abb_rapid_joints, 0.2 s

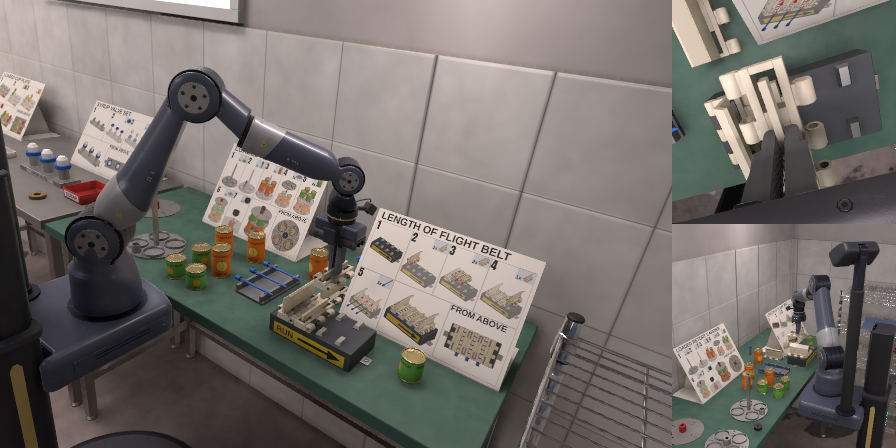R joints 50 38 72 0 71 -50, 384 -390 178, 0 0 -100, -1 -100 0, 5. Torso joints 530. Base. Camera -426 -869 693, 79 48 -39, 56 -82 11
MoveAbsJ [50.2,37.8,71.6,-0.3,70.7,-49.7], vmax, fine, tool0;
g_MoveTo 5.2;
Set_torso [530.4];
Set_base [0.0,0.0,0.0];

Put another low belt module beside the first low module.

MoveAbsJ [54.5,39.7,72.7,-0.6,67.5,-53.8], vmax, fine, tool0;
g_MoveTo 0.2;
Set_base [0.0,-0.1,0.0];
